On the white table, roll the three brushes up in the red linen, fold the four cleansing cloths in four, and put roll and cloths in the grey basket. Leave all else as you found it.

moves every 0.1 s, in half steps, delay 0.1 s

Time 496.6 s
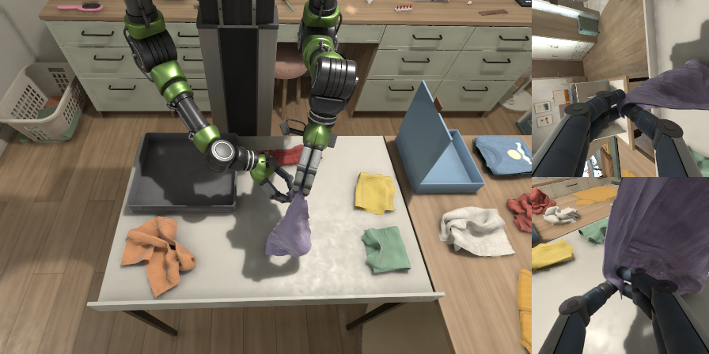C556 R527687354571547448441500420000t500495647i512504648m488504648e431623432 L527638332473553420517585551000t500506646i512497648m488497647e544621449

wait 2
R496500502 L500498503
R488500503495500503500 L505500507
R476498504488500508500 L513500510499498502500
R462496506479500517500 L520502516499496502500
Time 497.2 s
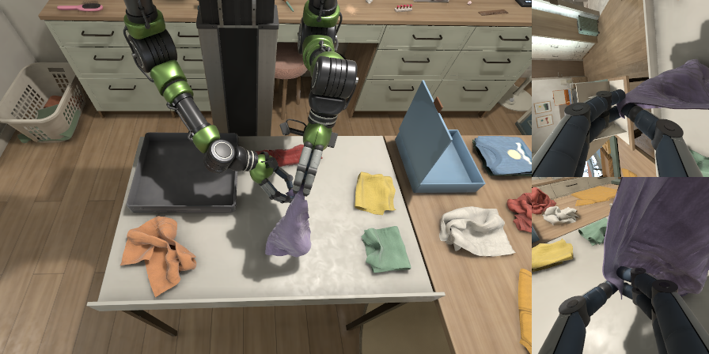C556 R526687354571547447441499420000t500495647i512504648m488504648e430622433 L528638332473553420517585551000t500506646i512497648m488497647e544621450

R452492505474502523500 L527504524497494500500
R447488506470502528500 L530504526498492499500
R445486505472502529500 L532504528498492499500
R448484505472502532500 L532506528500490500500
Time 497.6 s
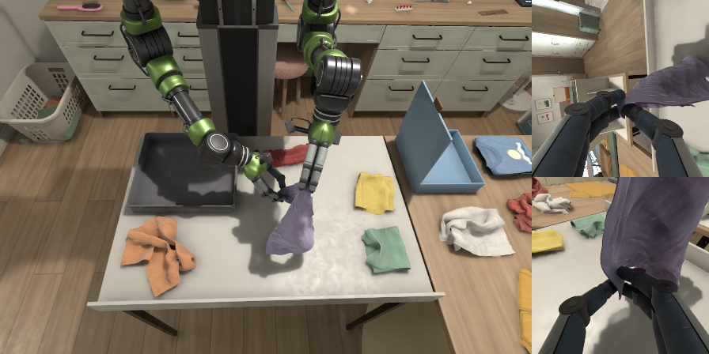C556 R519686355564547440441480421000t500495646i512504648m488504648e425622440 L532639336476553418515585550000t500506646i512497648m488497647e543620455

R451482504474502533500 L529506528500490500500
R455476502475502534500 L529506528500490500500
R458470502478502534500 L526504528500490500500
R459466503480502535500 L526504528500490500500
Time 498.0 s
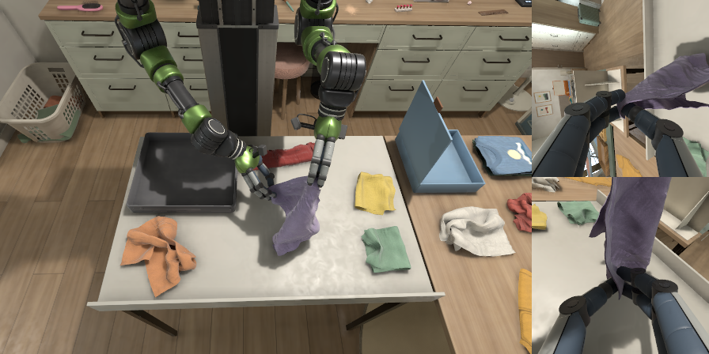C556 R512684355556549433446461425000t500495646i512504648m488504648e421621444 L537639339479552417513585551000t500506646i512497648m488497647e541619459

R463460504480504535500 L525504530500490500500
R466456504479504537500 L523504529500490500500
R470452502479504537500 L523504529500488500500
R473450502479504537500 L522504527500488500500
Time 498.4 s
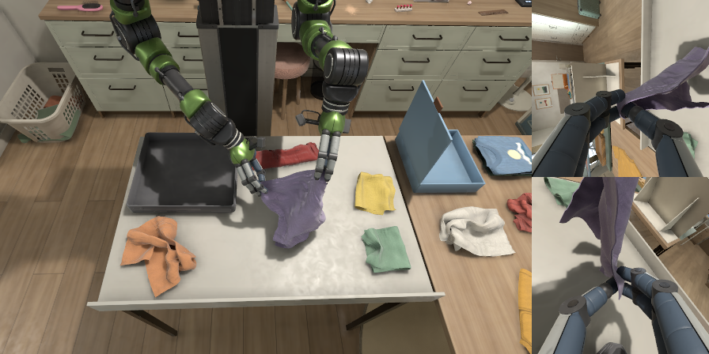C556 R504677356544551426456441433000t500495646i512504648m488504648e416619448 L542640344485552416509585552000t500506646i512497648m488497647e539617465

R479448501479504537500 L522506527500488500500
R483444502481502536500 L522506527500488500500
R486440502483502538500 L520506529498488499500
R489434501485502539500 L519506528498488499500
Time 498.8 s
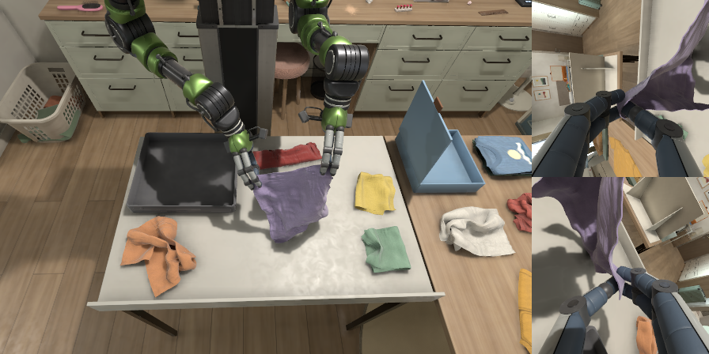C556 R501668356533550420469426441000t500495646i512504648m488504647e413619447 L545641348490553415506585552000t500506646i512497648m488497647e537615471

R490430500487504538500 L519508528498488499500
R493426499490504541500 L517508526499488502500
R493424499493504541500 L516508525499486502500
R496428499495504539500 L514508524499488502500
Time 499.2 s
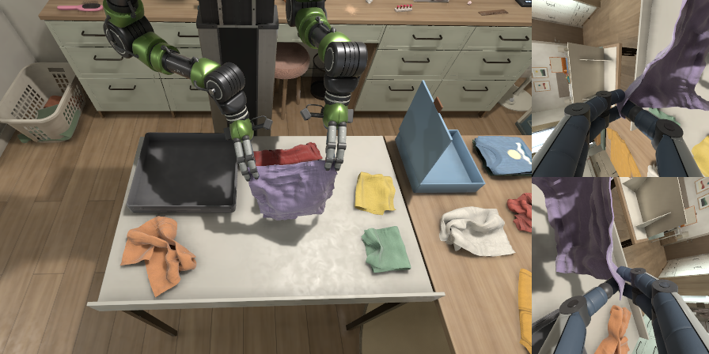C556 R499657355520551416486417446000t500495646i512504648m488504647e415620441 L548643353496552415502586552000t500506646i512497648m488497647e535612476

R497432500495504535500 L512508520498488499500
R500444500498504529500 L509506517
R499458502498502522500 L506504512498494499500
R500474500 L504502508
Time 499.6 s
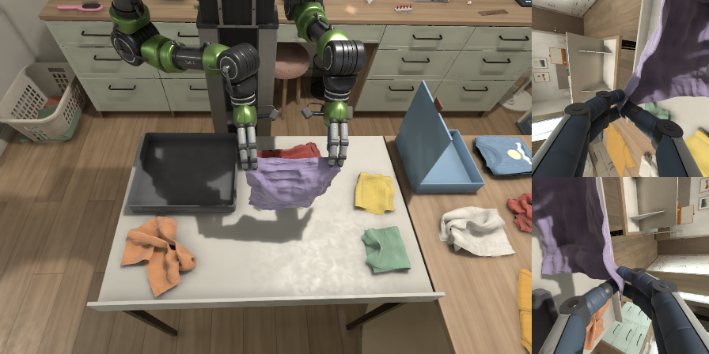C556 R498646355509551415501414448000t500496646i512504648m488504647e421622436 L550644356501551414499586551000t500506646i512497648m488497647e534610479

hold
L500500503500498500500
L499500502
hold
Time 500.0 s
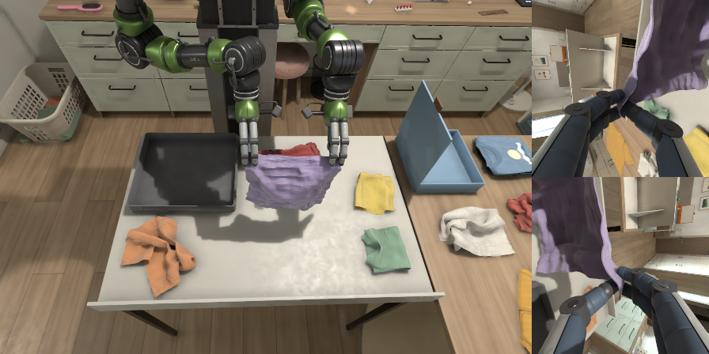C556 R498644355507552415504414449000t500496646i512504648m488504647e422622435 L551644357502551414499586551000t500506646i512497648m488497647e534610480

hold
hold
hold
R500500500
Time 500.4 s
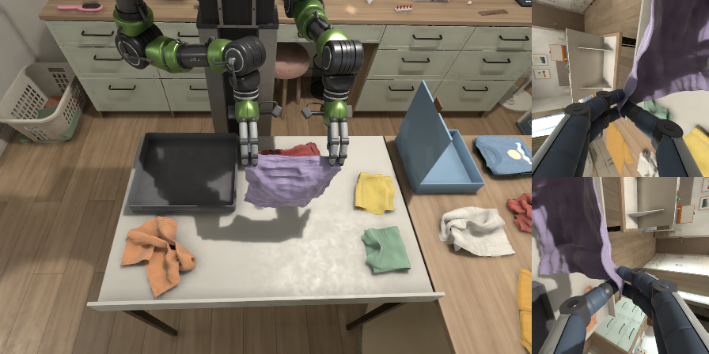C556 R498644355507552415504414449000t500496646i512504648m488504647e422622435 L551644357503551414498586551000t500506646i512497648m488497647e534610480

hold
hold
hold
hold
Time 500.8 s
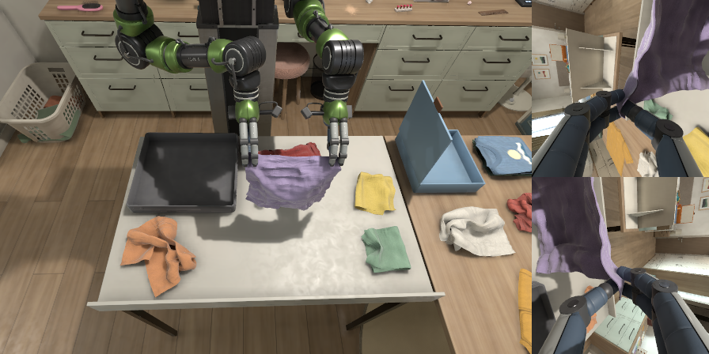C556 R498644355507552415504414449000t500496646i512504648m488504647e423622435 L551644357503551414498586551000t500506646i512497648m488497647e534610480

hold
hold
hold
hold
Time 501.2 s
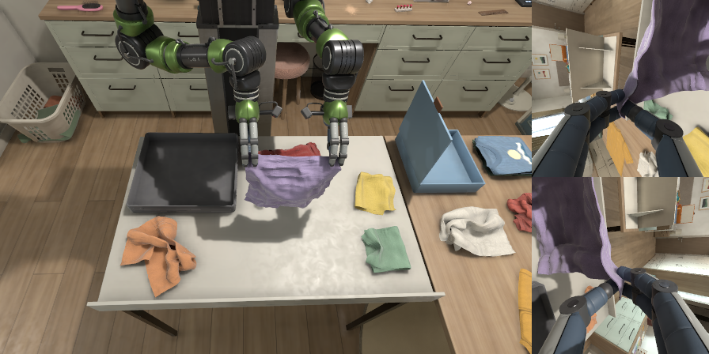C556 R498644355507552415504414449000t500496646i512504648m488504647e423622435 L551644357503551414498586551000t500506646i512497648m488497647e534610480

hold
hold
hold
R498506509499504502500 L500504510
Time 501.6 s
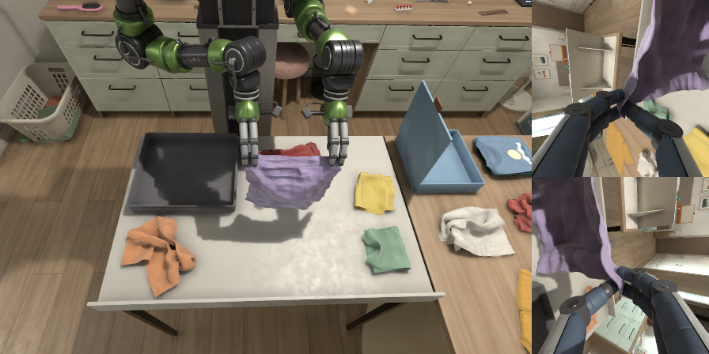C556 R498644355507552415504414449000t500496646i512504648m488504647e423622435 L551644357503551414498586551000t500506646i512497648m488497647e534610480

R499512520499506502500 L499510520
R499522533497508500500 L499522533
R500528541497508500500 L498530542497500500500
R498536544 L498536547
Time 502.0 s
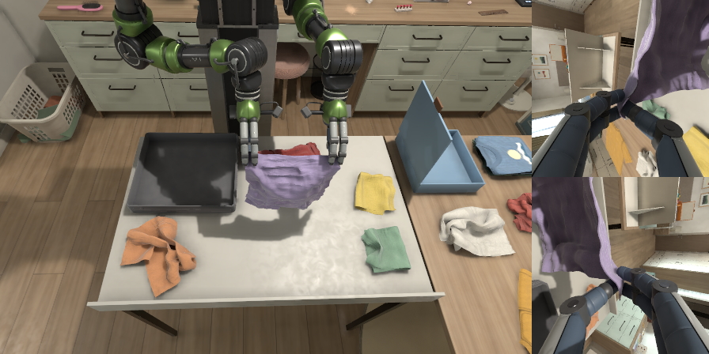C556 R498647358504551414502414449000t500496646i512504648m488504647e421622435 L551646360502551414499586551000t500506646i512497648m488497647e532607484

R498540542 L498540544
R498548532 L499546530
R499550514 L499550514
R499550492 L499550492
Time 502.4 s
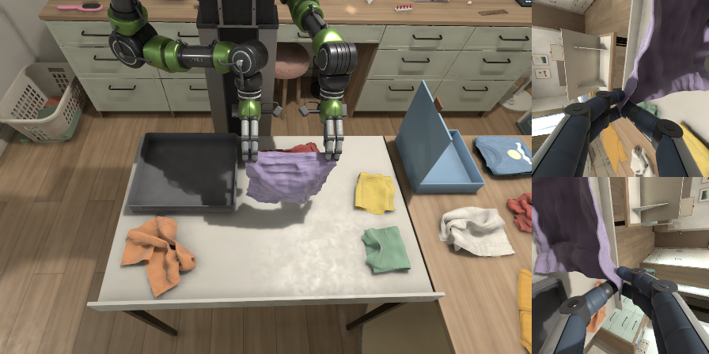C556 R498652364502550413502413450000t500496646i512504648m488504647e418621435 L551652366502550413498587550000t500506646i512497648m488497647e529603489

R501542473 L501542473
R502530456503500500500 L502530456503500500500
R502518446 L502518446
R502510440504500501500 L500510442506500499500
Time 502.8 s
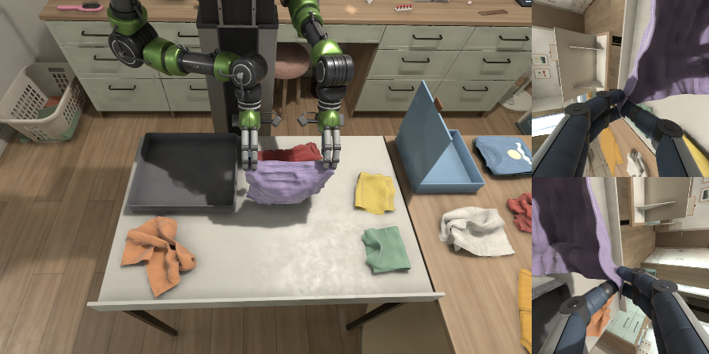C556 R498660360502550414502414450000t500496646i512504648m488504647e420622436 L551660362502550414499586550000t500506646i512497648m488497647e532607484

R500506439504500501500 L500506439507500501500
R502504440506500499500 L500506439507500501500
R500506442507500501500 L502506440507500501500
R500510442507500501500 L500510442507500501500i500515492
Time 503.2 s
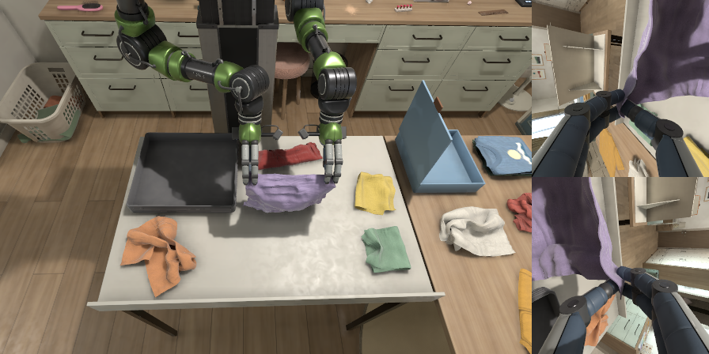C556 R498661350502553415502415447000t500496646i512504648m488504647e426622434 L551661352502553415498585553000t500505646i512497648m488497647e536613473

R500514442507500501500 L502514443507500501500
R501518444506500499500 L501520444507500501500
R501524447507500501500 L500524446507500501500
R500528449507500501500 L500526449507500501500
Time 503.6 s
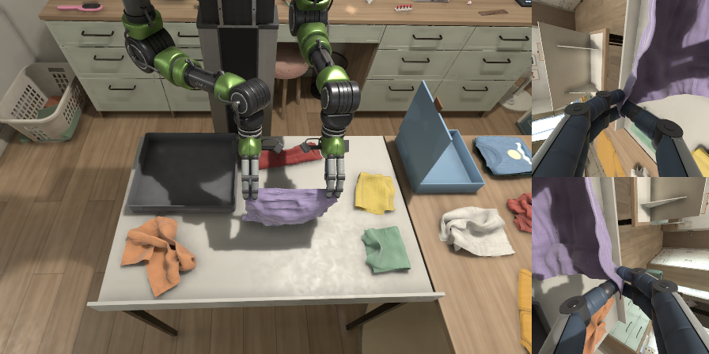C556 R499664340502556417502417444000t500496646i512504648m488504647e431623430 L551664342502557418498582557000t500505646i512497648m488497647e539618463

R500528449507500501500 L500528449507500501500
R501530450508500499500 L501530450508500499500
R501530450508500499500 L500532452508500499500
R500534452508500499500 L500532452508500499500
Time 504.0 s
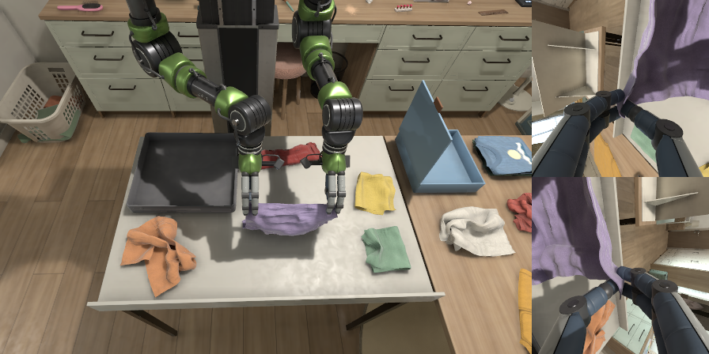C556 R499669332502560420502420440000t500496646i512504648m488504647e437622425 L552669334502560420498580560000t500505646i512497648m488497647e541621452

R499534453507500501500 L500534454507500501500
R499536456507500501500 L500536454507500501500
R500536459507500501500 L501538457507500501500
R500536462508500499500 L498536460507500501500
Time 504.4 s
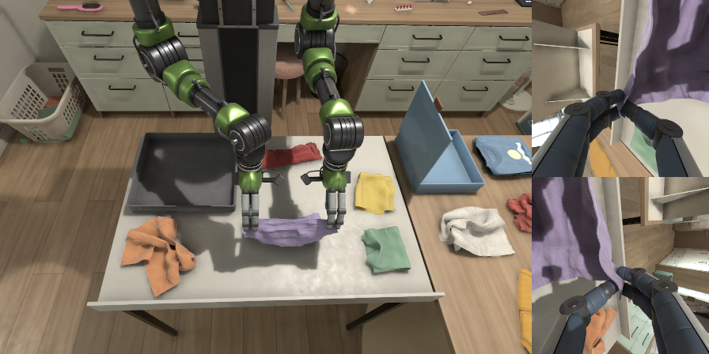C556 R499675324502563423502423437000t500496646i512504648m488504647e441622420 L552675326502563423498577563000t500505646i512497648m488497647e542622442

R500534464507500501500 L499534466507500501500
R500528472506500499500 L498526473506500499500
R499520482 L499520482506500499500
R499512492503500500500 L500510490
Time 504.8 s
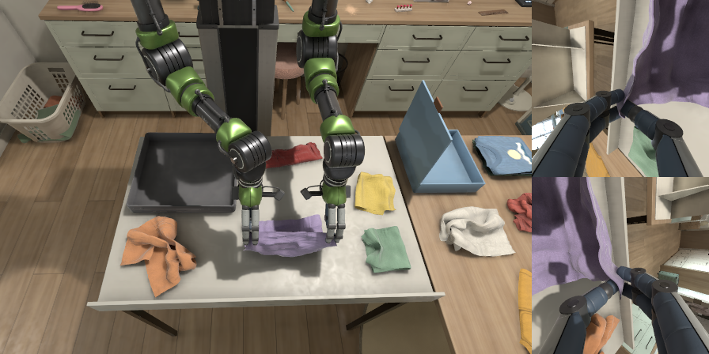C556 R499680318502566425502425434000t500496646i512504648m488504647e444621415 L552680321502566425498575566000t500505646i512497648m488497647e542623437

hold
hold
L499498502
hold
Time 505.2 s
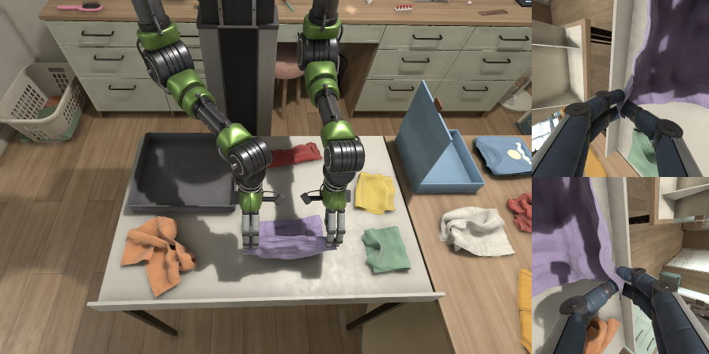C556 R499682317502567426502426433000t500496646i512504648m488504647e445620414 L552682319502567426498574567000t500505646i512497648m488497647e543623434

hold
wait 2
R498496503 L497498500
hold
hold
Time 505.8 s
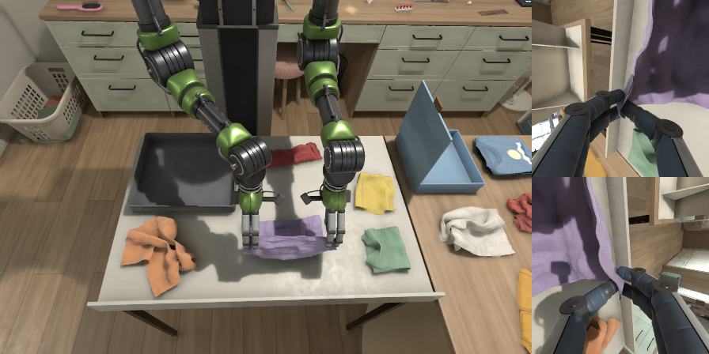C556 R499682317502567426502426433000t500496646i512504648m488504647e445620414 L552682319502567426498574567000t500505646i512497648m488497647e543623434

hold
R499504507 L498502509
R497508513503500500500 L498508519
R498516522 L496514530503502500500
R496520528506498499500 L497518539506502499500
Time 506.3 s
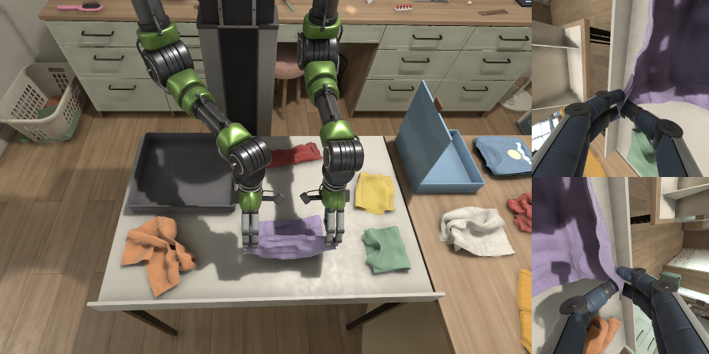C556 R499683318502568426502426432000t500496646i512504648m488504647e445620414 L552683320502567426498574567000t500505646i512497648m488497647e543623435

R497522533506498499500 L496522543
R494524536507498501500 L496522543506500499500
R494524536507500501500 L495522545506500499500
R493522538507500501500 L494522546507500501500
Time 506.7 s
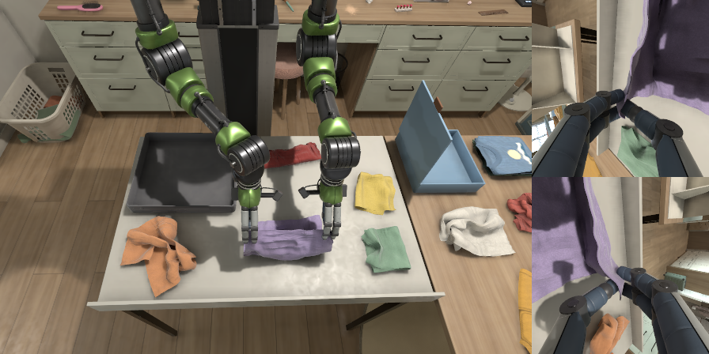C556 R498686323502570429503429430000t500496646i512504648m488504647e443621416 L551686327502570428499572570000t500505646i512497648m488497647e542622439

R495522539508500499500 L492522545507500501500
R493522541 L492522545507500501500
R492522539506500499500 L494524543507500501500
R493524538507500501500 L494524543507500501500
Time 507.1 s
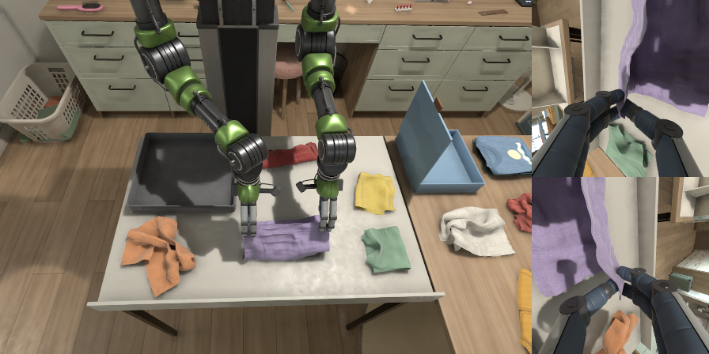C556 R498690329502573431502431427000t500496646i512504648m488504647e442621419 L550690334501572431498569572000t500505646i512496648m488497647e542622444

R494526536507500501500 L495528542507500501500
R494530536510500500500 L495530539508500499500
R494532533510500500500 L494532536508500499500
R495534532510500500500 L494534536510500500500
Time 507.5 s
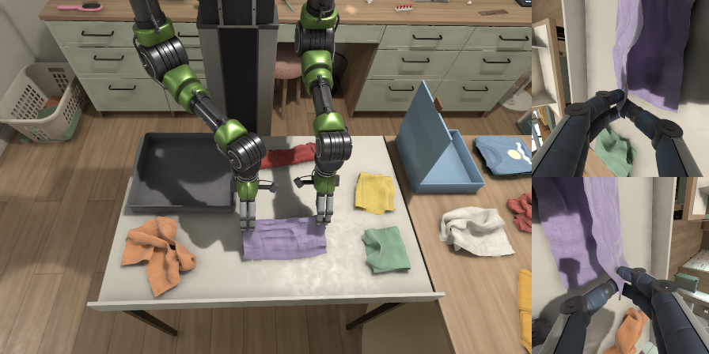C556 R497695335502576435503435424000t500496646i512504648m488504647e440622421 L549695340501575434498566575000t500505646i512496648m488497647e542622447

R495536529510500500500 L495536532512500502500
R496538528513500500500 L496538530513500500500
R497536523513500500500 L497536526513500500500
R497534520513500500500 L497534523513500500500
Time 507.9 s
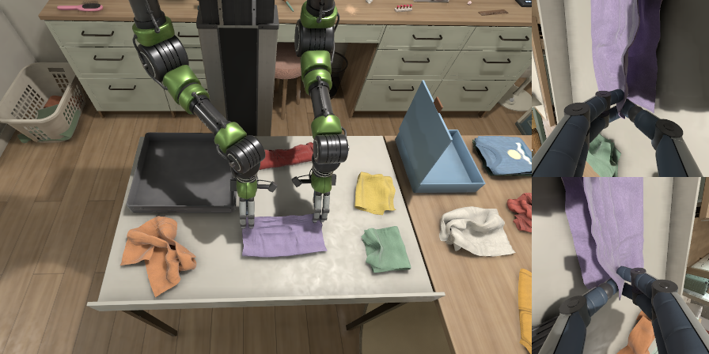C556 R496702340502580440503440420000t500496646i512504648m488504647e440622421 L549702346501580440498560580000t500505646i512496648m488497647e542621448

R498528516513500500500 L498526516513500500500
R497520513510500500500 L497520513510500500500
R498512509
L499506504
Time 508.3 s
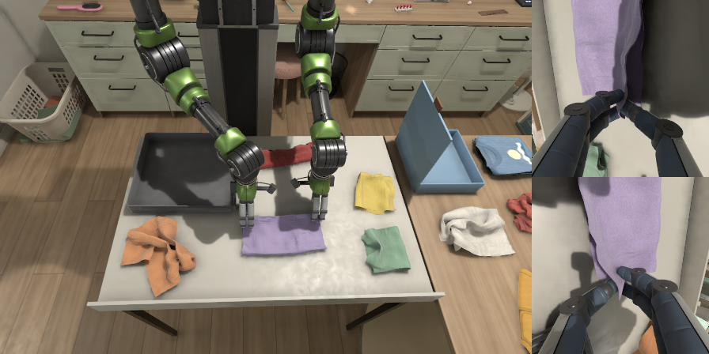C556 R496706342502583445503445417000t500496646i512504648m488504647e441622420 L549706348501583445498556583000t500505646i512496648m488497647e542622446

hold
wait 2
R500498503t500516491 L499498504
R499496504t500508495i500493496m500494496 L499496507t500492495i500507495m500505496
R500494510t500492498i500509499m500509499 L498494512t500508499i500492498m500490499
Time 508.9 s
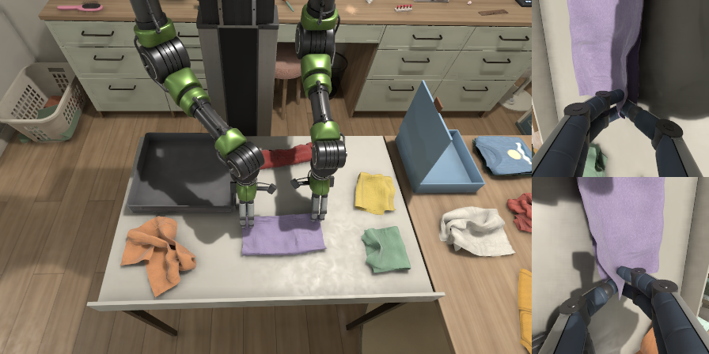C556 R496706343502584445503445416000t500496646i512504648m488504647e441622420 L549706348501584445498555584000t500505646i512496648m488497647e542622446

R497494513t500482500i500517500m500513499 L500494513t500513499i500484499m500483500
R499492514t500482500i500516499m500519500 L499494514t500520501i500482499m500485500
R499492514t500484500i500515499m500516500 L499494514t500516501i500484500m500485500
R499492514t500493500i500508499m500509500 L499492514t500509501i500492500m500492500
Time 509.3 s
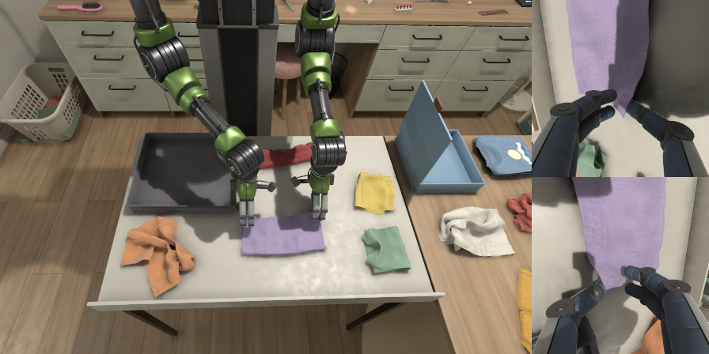C556 R496705344502584445503445416021t500480645i512518647m488518646e440622421 L549705350501584445498555584020t500520645i512482647m488482646e542621448

R497494513 L497494513
R498494512 L498494512
hold
hold
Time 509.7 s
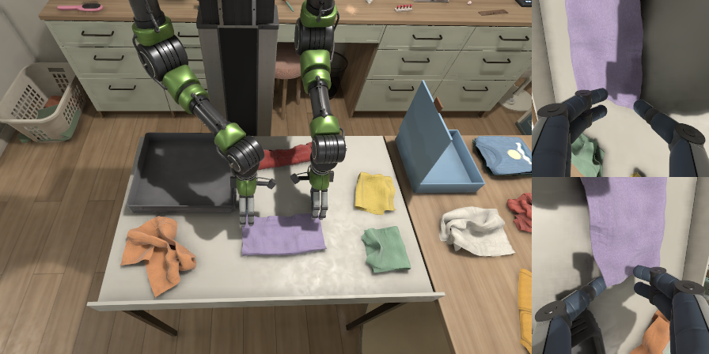C556 R496704346502584445503445416032t500475645i512524646m488524646e439622422 L548705352501584445498555584032t500525646i512476647m488476646e541621450

hold
hold
R500484510 L500484510
R499466517 L498468519
R499442527 L498448529
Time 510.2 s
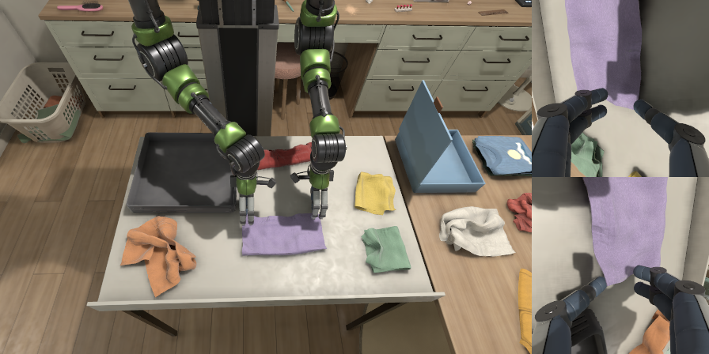C556 R496704347502584445503445416032t500475645i512524646m488524646e439622423 L548704352501584445498555584032t500525646i512476647m488476646e541621450

R496428530 L497434533500498500500
R488422521501506496500 L493434525502490504500
R477428507502514491500 L487442513504482511500
R465442493503522487500 L478458498508472516500
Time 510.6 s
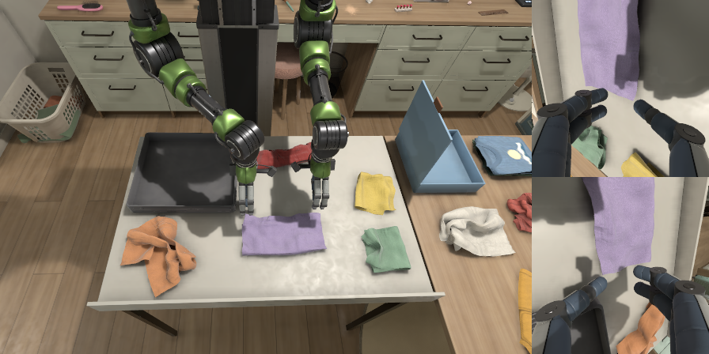C556 R495692351502584446501446416032t500475645i512524646m488524646e434623428 L548694357502584445495555584032t500525646i512476647m488476646e541620457

R458458485504526485500 L476470489508466519500
R454472481502528484500 L471480485508460522500
R451480481504528482500 L471486485510460523500
R449482480504530482500 L470488486509458525500
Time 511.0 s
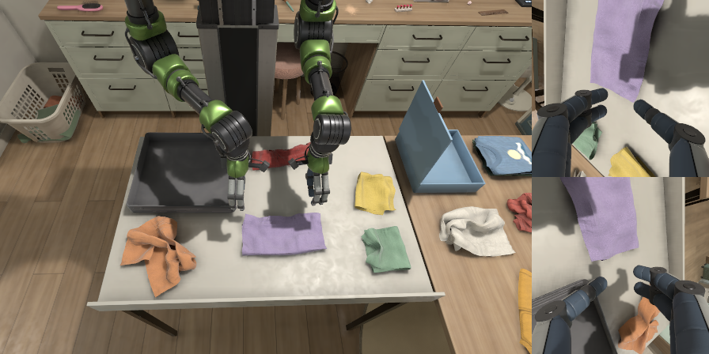C556 R489686349501585447487448416032t500475645i512524646m488524646e432623430 L545689356503586449477550583032t500525646i512476647m488476646e541620455

R448484479504530482500 L470490486509460525500
R445488479504530482500 L470492486507458523500
R443490478502530481500 L468494485508460522500
R440492476502532481500 L465494483508458522500
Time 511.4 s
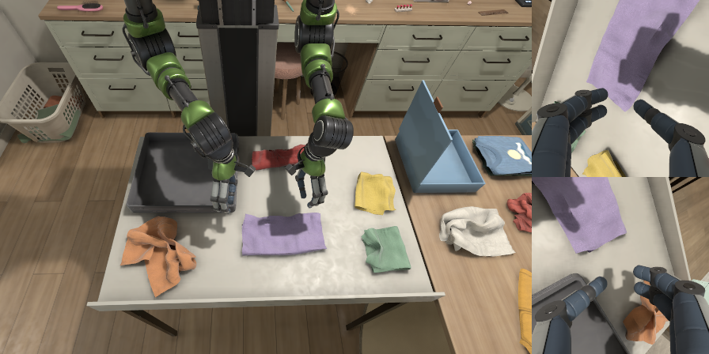C556 R480683345502586449466453419032t500475645i512524646m488524646e430622434 L539688353502589455449540576032t500525646i512476647m488476646e542621450

R436494475504532482500 L462496483508458522500
R433496472505534481500 L459498480508458522500
R428498471506534482500 L457498481509458520500
R425500469506534482500 L455498480511458519500
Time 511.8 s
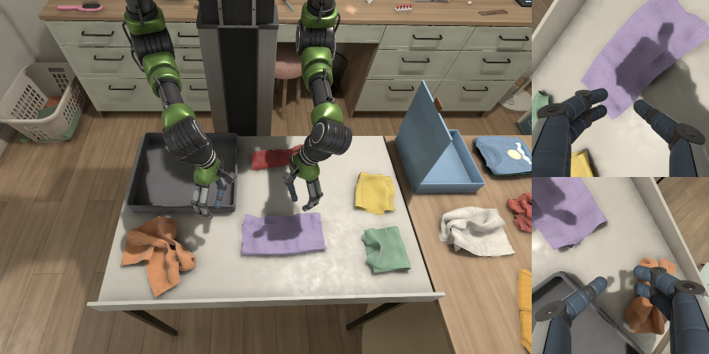C556 R471682341502587451449458425032t500475645i512524646m488524646e430622436 L534687351502591459430531565032t500525646i512476647m488476646e542621448

R421500468508534483500 L453500478513458518500
R419498467508534483500 L452500477515458517500
R418498465508536483500 L450500476516458515500
R416498464510536485500 L447500476517458514500
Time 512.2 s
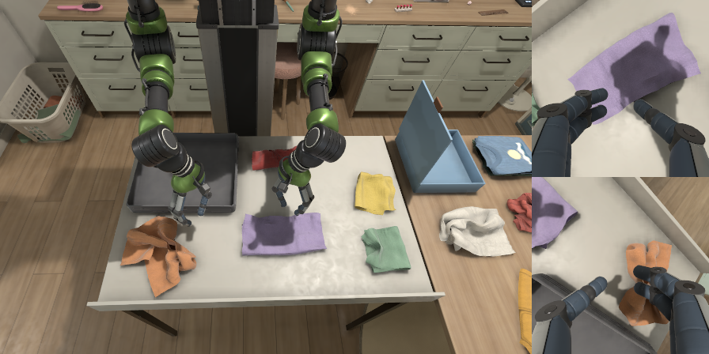C556 R458682336501589454432468435032t500475645i512524646m488524646e432622435 L527687347502594466414519548032t500525646i512476647m488476646e543622443

R413498464510536485500 L447500476518460512500
R418498465510534485500 L451502479517462511500
R424498470510530487500 L455502480515466510500
R440498476507524491500 L465502483511472509500
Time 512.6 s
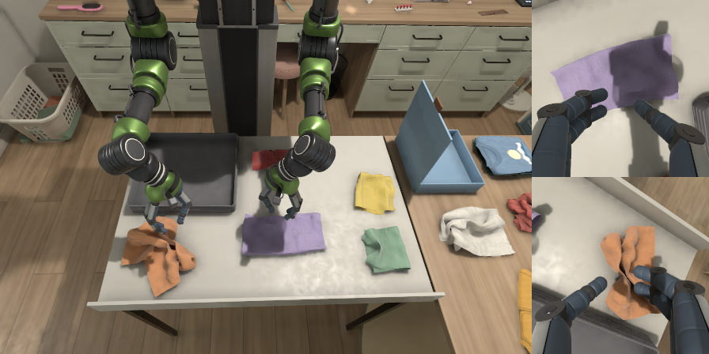C556 R445682330501591459417478448032t500475645i512524646m488524646e432623430 L518688343502597476404509528032t500525646i512476647m488476646e543622437

R455498482505518494500 L473502489509480507500
R475498490 L485500493505488504500
hold
R497498500 L499500502
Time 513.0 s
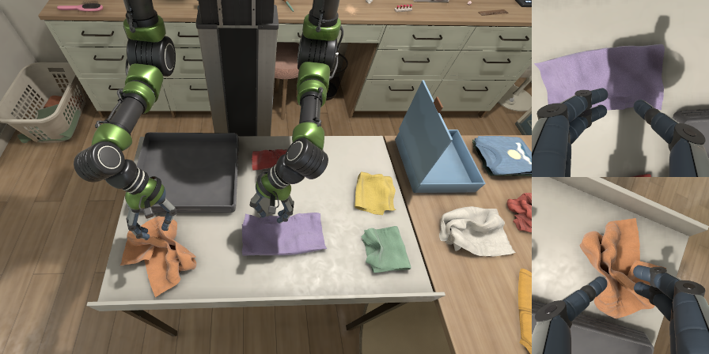C556 R436682326501593463411484458032t500475645i512524646m488524646e432622425 L513688340501598482401504515032t500525646i512476647m488476646e543623433

hold
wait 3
R502498501 L503500502
hold
hold
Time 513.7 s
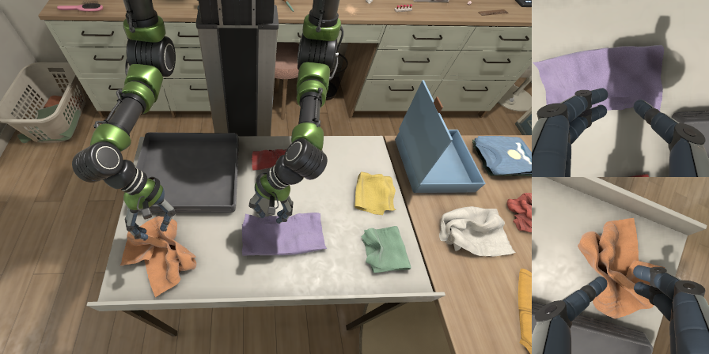C556 R436682326501593462411484458032t500475645i512524646m488524646e432622425 L513689340501598483401504514032t500525646i512476647m488476646e543623432

hold
R502500501
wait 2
L490504497503496502500t500501500i500498500m500498500
R500498503 L481510492506492502500
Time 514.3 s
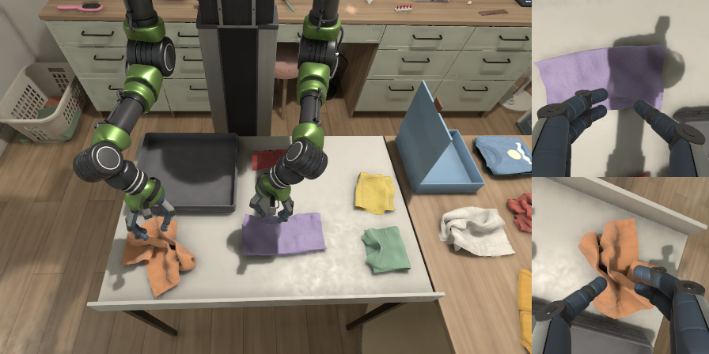C556 R436682326501593462411484458032t500475645i512524646m488524646e432622425 L513689340501598483401504514032t500525646i512476647m488476646e543623433

L467520487510488503500
L459528480513484503500t500501500
L458538479513482503500
L458544479513482503500
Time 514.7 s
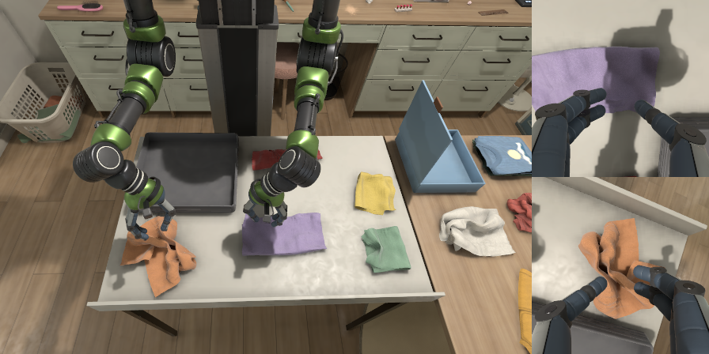C556 R436682326501593462411484458032t500475645i512524646m488524646e432622425 L508692338501599489400501508035t500526646i512475647m488475646e542622428

L464550484513486503500
L468552485513488503500
L476552489512492502500
L483550492509494502500
